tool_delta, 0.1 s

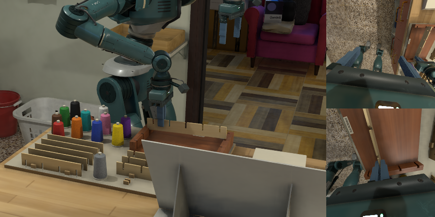R 17 687 1654, 4 100 -1, -32 1 -95, 3. L 250 448 1880, 0 100 0, -51 0 -86, 110. Base. Camera 772, 1 36 93, 100 -3 0

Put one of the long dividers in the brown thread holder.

R499499502499498500497 L500500500 B500500500
